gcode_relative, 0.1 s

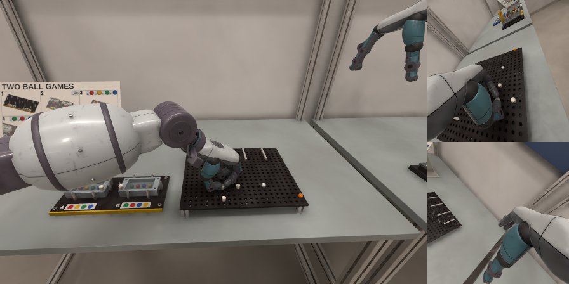R 602 -676 1138, 0 0 -100, 100 0 0, 119, tips 21 -14 152, 30 130 154, 6 130 155. L 647 -228 837, 0 -1 -100, -14 99 0, 0, tips 24 -43 133, 27 -70 136, 9 -54 92. Base. Head -23 31. Camera 262 -36 1247, 79 -34 -52, -39 -92 0

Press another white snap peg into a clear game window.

T2 M100 (thumb) 0.9 -2.3 -0.3
T2 M100 (index) 0.9 2.1 -0.9
T2 M100 (middle) 0.0 0.0 -1.1
